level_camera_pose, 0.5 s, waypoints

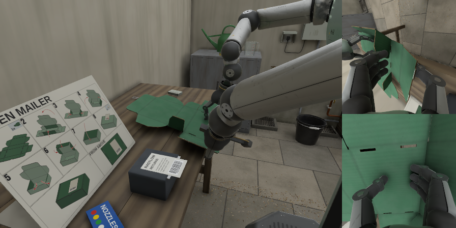R 192 438 863, -23 97 8, 91 24 -35, 50, tips 0 -35 145, 23 33 147, 0 33 147, -23 32 147. L 137 395 602, 5 72 69, -42 64 -64, 50, tips 0 35 145, 23 -33 147, 0 -32 146, -23 -33 146. Base. Camera 460, -1 43 90, 100 1 0
R548610466477597508591524465050t500500500i500500500m500500500r500500500 L534599401505572569458564436050t500500500i500500500m500500500r500500500 B500500500

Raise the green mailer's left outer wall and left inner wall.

R548612466477597507590524465052t500500501i500502501m500502501r500500501 L542581415506572569458564436049t500499500
